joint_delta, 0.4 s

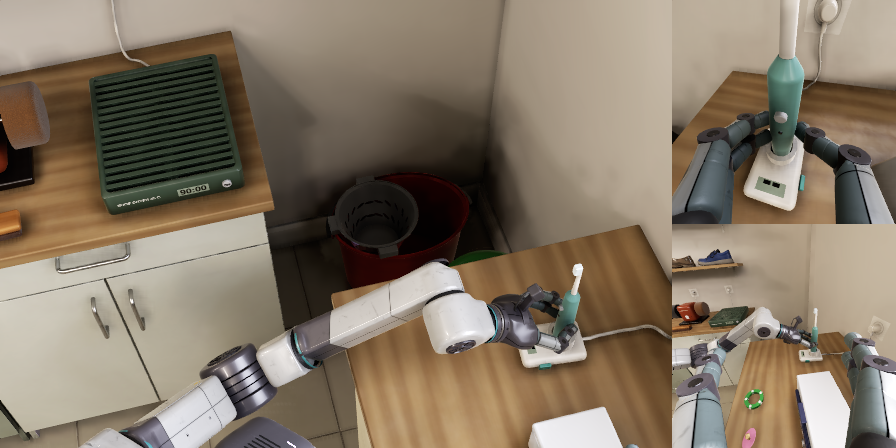R joints 124 121 -77 138 -43 43 -118, 431 -291 323, 74 64 -21, 65 -76 -3, 126, tips 0 -75 146, 12 74 147, -12 74 147. L joints 75 1 -42 79 -151 63 -78, 755 -170 98, 69 -52 -51, -61 -80 -1, 22, tips 0 19 145, 12 -20 146, -12 -20 146. Torso joints 129. Camera -59 -314 1442, 48 34 -81, 53 -85 -5

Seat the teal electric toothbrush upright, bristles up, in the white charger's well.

L492502495499497489501485t500483493i500515495m500513496
